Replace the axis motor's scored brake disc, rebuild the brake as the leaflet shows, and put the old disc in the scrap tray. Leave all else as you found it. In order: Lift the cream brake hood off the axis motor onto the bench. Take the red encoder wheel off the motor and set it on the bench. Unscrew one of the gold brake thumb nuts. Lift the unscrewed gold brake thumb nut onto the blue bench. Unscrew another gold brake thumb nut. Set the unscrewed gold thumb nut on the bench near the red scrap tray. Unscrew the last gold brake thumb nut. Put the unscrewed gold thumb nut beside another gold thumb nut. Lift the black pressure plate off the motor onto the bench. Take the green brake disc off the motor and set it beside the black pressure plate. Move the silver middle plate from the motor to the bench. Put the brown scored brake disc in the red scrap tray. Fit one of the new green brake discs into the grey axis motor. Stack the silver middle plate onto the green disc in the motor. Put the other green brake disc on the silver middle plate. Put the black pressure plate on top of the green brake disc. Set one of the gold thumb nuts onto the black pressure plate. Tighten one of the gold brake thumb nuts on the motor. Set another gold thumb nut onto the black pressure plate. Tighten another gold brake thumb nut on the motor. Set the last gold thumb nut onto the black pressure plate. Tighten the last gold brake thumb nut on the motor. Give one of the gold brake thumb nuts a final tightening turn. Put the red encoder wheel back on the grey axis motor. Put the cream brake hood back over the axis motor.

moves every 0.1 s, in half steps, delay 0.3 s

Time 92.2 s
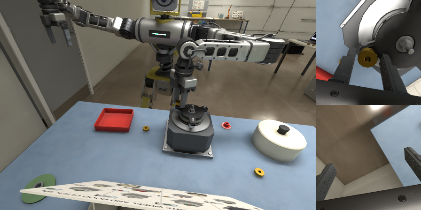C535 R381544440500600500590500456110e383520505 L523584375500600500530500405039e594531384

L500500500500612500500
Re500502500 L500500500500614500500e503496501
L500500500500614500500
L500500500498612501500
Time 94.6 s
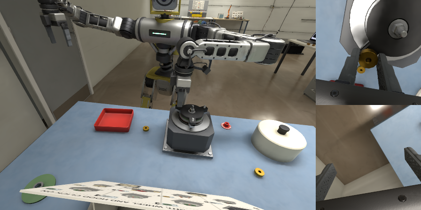C535 R381544440500600499590500456110e382521505 L523584375500600500503500400028e595531384

L500500496500386500500e500496500
L500500496501386502500
L500500496501386502500
L500498496500386500500
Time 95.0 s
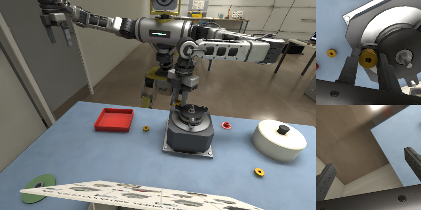C535 R381544440500600499590500456110e382521505 L523584375500600500577500436028e595531384

Re501500502 L500496496500386500500e500494500
L501496494500386500500
L502494496500388500500
L502494496500388500500
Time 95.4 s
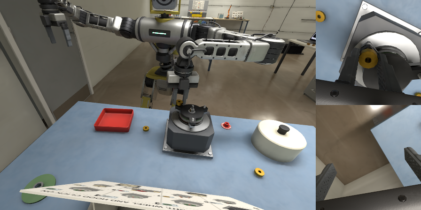C535 R381544440500600500590500456110e382520505 L523584375500600500599500516028e594531384

L501496497500394500500e501492502
L501498497499432498500
hold
hold
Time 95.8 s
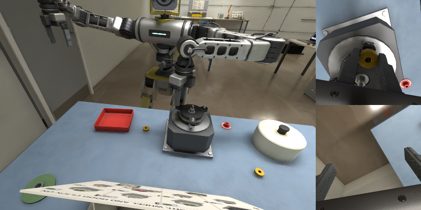C535 R381544440500600500590500456110e383520505 L523583375499600501554500584028e594531384

hold
L502476499
L502454499
L500446500
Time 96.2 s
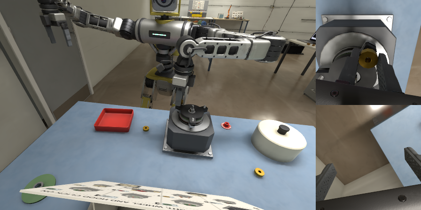C535 R381544440500600500590500456110e383521505 L523583375500600500536500593028e594530384

L500452500
L500470500500500500500
hold
hold
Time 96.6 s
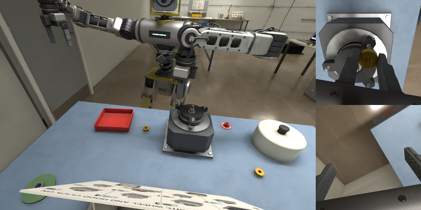C535 R381544440500600500590500456110e383521505 L523574375500600500536500593028e594527384

hold
L471502518500514500500
L440504536500526500500
L422510546500534500500
L418516546500536500500
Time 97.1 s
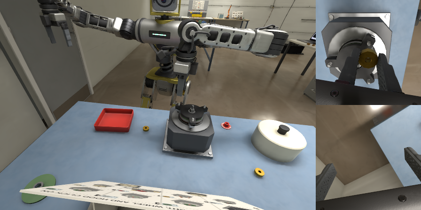C535 R381544440500600500590500456110e383521505 L523571375500600500536500593028e594525384

L424532545500538500500e423506474
L432548539501538502500e430516481
L444566534501538502500e441530486
L450578530500536500500e447536489
